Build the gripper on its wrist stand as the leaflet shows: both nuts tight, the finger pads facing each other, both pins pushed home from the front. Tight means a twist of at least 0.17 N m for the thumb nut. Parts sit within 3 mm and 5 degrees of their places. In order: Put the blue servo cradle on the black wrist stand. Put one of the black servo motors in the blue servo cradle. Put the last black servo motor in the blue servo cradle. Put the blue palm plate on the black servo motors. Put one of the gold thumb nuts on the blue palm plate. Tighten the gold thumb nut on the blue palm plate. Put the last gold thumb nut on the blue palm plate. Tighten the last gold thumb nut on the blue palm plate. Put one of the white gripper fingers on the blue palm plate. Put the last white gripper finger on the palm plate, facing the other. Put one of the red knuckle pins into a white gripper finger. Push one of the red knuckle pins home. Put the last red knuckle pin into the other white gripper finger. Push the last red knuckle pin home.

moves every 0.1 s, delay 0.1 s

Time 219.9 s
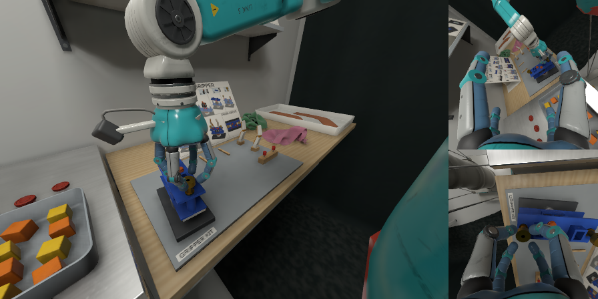C528 R485541304501600499500501600031t500478623i522500623m500522623r478500623e539462343 L427475275566546560567500426126t500573623i573500623m500427623r427500623e384500189 E458528

R500499499499442501500
R501499499500442500500e499495500
R501499499500441500500
R500501499499443500500
R501503500499445500500t500505500i496500500m500497500r503500500
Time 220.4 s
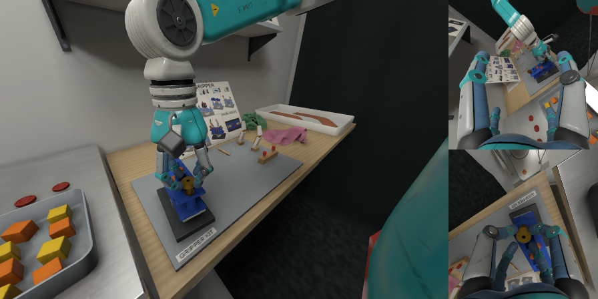C528 R485541304501600500411501545031t500478623i522500623m500522623r478500623e539461343 L427476275566546560567500426126t500573623i573500623m500427623r427500623e385500189 E458528

R501502500500445500500m500496500r504500500e497496499
R500499499500449500500t500505499i496500500
R500498499500467500500t500505500i495500500m500496500r504500500
Rt500501500i495500500m500496500r504500500
Ri499500500m500499500r501500500
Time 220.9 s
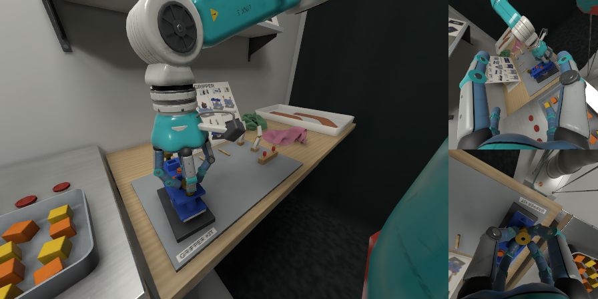C528 R485543304501600500410501457023t500482623i518500623m500519623r481500623e538460342 L427476275566546560567500426126t500573623i573500623m500427623r427500623e385500189 E458528

R500499500500500500500t500508495i488500494m500488494r511500494
Rt500516491i478500487m500478487r521500488
Rt500520488i472500481m500472482r527500483
R500498499500504500500r525500484
R500498499500521500500
